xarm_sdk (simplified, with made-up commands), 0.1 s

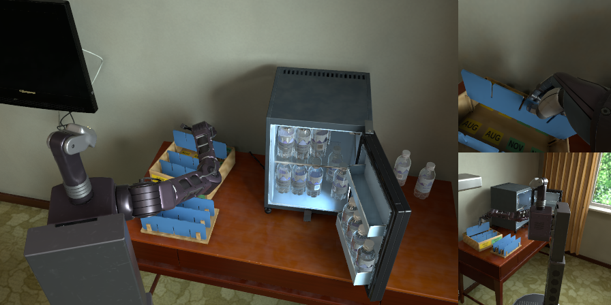R 654 -401 158, 29 21 -93, 77 -63 10, 0, tips 12 32 104, 20 43 105, 4 43 105, -9 36 47, -18 35 42. Base. Camera -886 -264 1425, 74 -12 -66, -19 -98 -3
arm.set_servo_cartesian([654.1, -401.0, 157.9, 174.0, -20.4, 52.7])
arm.set_gripper_position(0)
arm.move_thumb(11.7, 32.1, 103.7)
arm.move_index(19.9, 43.1, 105.2)
arm.move_middle(4.4, 43.5, 105.0)
arm.move_ring(-8.7, 35.9, 47.2)
arm.move_little(-18.4, 35.4, 42.4)
base.move(0.0, 0.0, 0.0)

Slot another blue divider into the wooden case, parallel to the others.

arm.set_servo_cartesian([654.1, -401.0, 154.6, 174.0, -20.4, 52.7])
arm.set_gripper_position(5)
arm.move_thumb(12.9, 42.8, 99.9)
arm.move_index(18.4, 38.2, 103.0)
arm.move_middle(4.3, 38.1, 102.4)
arm.move_ring(-9.0, 35.3, 47.2)
arm.move_little(-18.0, 35.5, 42.2)
base.move(0.1, -0.2, 0.0)
